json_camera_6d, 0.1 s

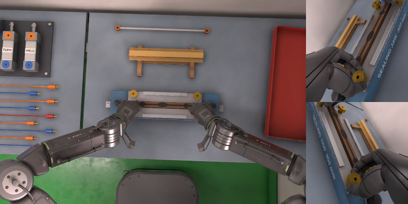R 156 49 1172, 1 12 99, -54 -83 11, 21, tips 13 23 105, 20 56 105, 5 57 105, -9 35 47, -18 35 43. L -72 43 1173, 0 13 99, -54 83 -11, 20, tips 13 -24 103, 20 -56 105, 5 -58 105, -8 -35 48, -18 -35 43. Base. Camera 1240, 0 -11 -99
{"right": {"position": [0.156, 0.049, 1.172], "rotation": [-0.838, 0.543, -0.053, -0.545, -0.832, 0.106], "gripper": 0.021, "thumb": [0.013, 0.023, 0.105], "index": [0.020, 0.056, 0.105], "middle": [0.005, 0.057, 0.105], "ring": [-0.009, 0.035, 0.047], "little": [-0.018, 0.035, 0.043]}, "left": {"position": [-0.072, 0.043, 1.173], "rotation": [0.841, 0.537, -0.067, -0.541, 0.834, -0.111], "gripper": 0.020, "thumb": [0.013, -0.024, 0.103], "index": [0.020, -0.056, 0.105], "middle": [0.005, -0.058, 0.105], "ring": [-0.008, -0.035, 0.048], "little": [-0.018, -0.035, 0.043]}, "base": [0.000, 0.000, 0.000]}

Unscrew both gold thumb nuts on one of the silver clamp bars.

{"right": {"position": [0.156, 0.048, 1.172], "rotation": [-0.492, 0.866, -0.090, -0.871, -0.489, 0.057], "gripper": 0.006, "thumb": [0.013, 0.042, 0.099], "index": [0.018, 0.048, 0.103], "middle": [0.005, 0.049, 0.103], "ring": [-0.009, 0.035, 0.047], "little": [-0.018, 0.035, 0.043]}, "left": {"position": [-0.073, 0.040, 1.173], "rotation": [0.997, 0.073, -0.011, -0.074, 0.991, -0.114], "gripper": 0.005, "thumb": [0.015, -0.048, 0.094], "index": [0.018, -0.044, 0.101], "middle": [0.005, -0.044, 0.100], "ring": [-0.008, -0.035, 0.048], "little": [-0.018, -0.034, 0.044]}, "base": [0.000, 0.000, -0.001]}
